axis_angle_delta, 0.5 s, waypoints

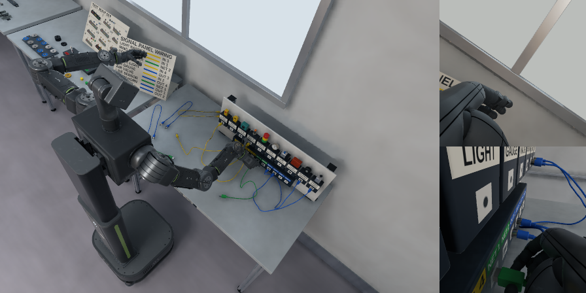R 658 -369 53, 59 -6 -80, -8 -100 2, 4, tips 11 28 91, 15 50 94, 6 38 52, -9 37 47, -19 35 43. L 506 401 386, 55 -79 -26, -82 -57 0, 81, tips 13 10 103, 18 -89 104, 3 -90 105, -11 -90 102, -24 -88 86. Base. Camera -276 -697 1390, 51 33 -79, 66 -74 13

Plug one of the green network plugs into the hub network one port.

right position: 1.1 0.4 0.0; rotation: -0.70 -0.13 -0.70 0.3; gripper: 0.0; thumb: 0.6 2.0 -1.3; index: 0.6 -2.3 -1.8; middle: 0.0 0.0 0.1; ring: 0.0 -0.1 0.0; little: 0.1 0.0 0.0
left position: 0.0 0.1 0.0; rotation: 0.00 0.99 -0.16 0.1; thumb: 0.0 0.0 0.0
base: 0.0 0.0 0.0
